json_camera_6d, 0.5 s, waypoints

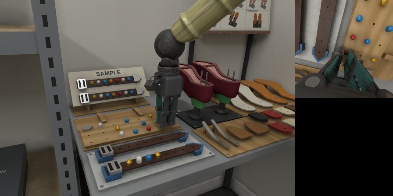R 59 67 669, -2 94 34, -42 -32 85, 12. Camera 325, 2 -94 -35
{"arm": {"position": [0.059, 0.067, 0.669], "rotation": [-0.907, 0.130, -0.400, -0.420, -0.319, 0.850], "gripper": 0.012}}

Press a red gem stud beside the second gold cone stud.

{"arm": {"position": [0.060, 0.093, 0.578], "rotation": [-0.908, 0.131, -0.399, -0.419, -0.318, 0.850], "gripper": 0.000}}
